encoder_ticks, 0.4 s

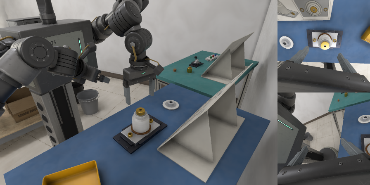R joints 76 37 -50 130 -65 28 -78, 352 -53 237, -31 77 -56, 95 20 -26, 110. L joints 119 -8 -115 73 -71 36 -34, 548 -18 177, 0 0 -100, -42 -91 0, 96. Torso joints 690. Base. Camera 842 -474 510, -48 72 -50, 84 54 -3
2914,2474,1483,3526,1306,2367,1159,110,3399,1957,744,2879,1241,2452,1658,96,690,0,0,2048

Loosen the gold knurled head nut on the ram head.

2914,2475,1484,3527,1307,2367,1160,110,3335,1950,732,2886,1273,2385,1681,56,690,0,0,2048
